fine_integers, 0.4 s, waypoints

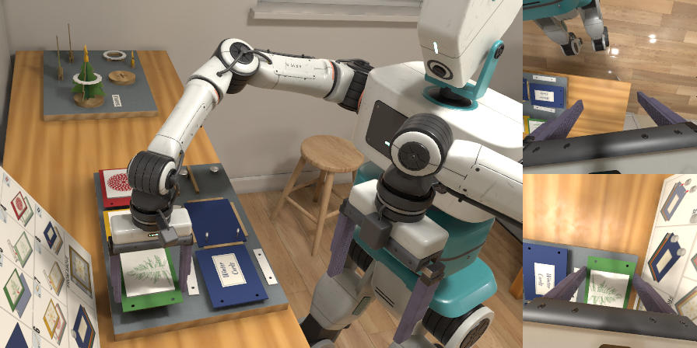R 589 -137 71, 0 0 -100, 96 -27 0, 107. L 400 183 260, 0 0 -100, 0 100 0, 128. Base. Camera 872 478 792, -53 -65 -55, -82 56 12
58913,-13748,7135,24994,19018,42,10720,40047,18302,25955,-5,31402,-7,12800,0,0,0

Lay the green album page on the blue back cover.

46094,-21595,7963,25008,19022,3,10200,40041,18281,25960,-7,31400,-1,12800,0,0,-1
